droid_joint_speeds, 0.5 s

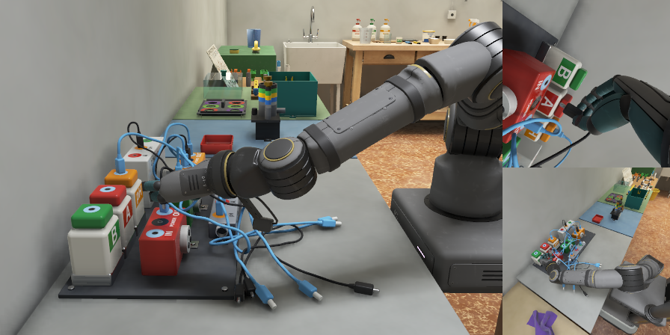R joints -70 52 -47 84 116 -37 -138, 612 192 145, 47 -82 -33, 87 48 4, 7, tips 13 29 104, 17 50 106, 4 48 105. Torso joints 521. Base. Camera 476 863 415, 0 -94 -33, -100 0 0

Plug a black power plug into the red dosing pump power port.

[0.03, 0.00, 0.00, 0.04, -0.03, 0.05, 0.04, 1.00, 0.000, 0.000, 0.000, 0.000, 0.000, 0.000, 0.000, 0.000, 0.000, 0.000, 0.000, 0.000, 0.000]
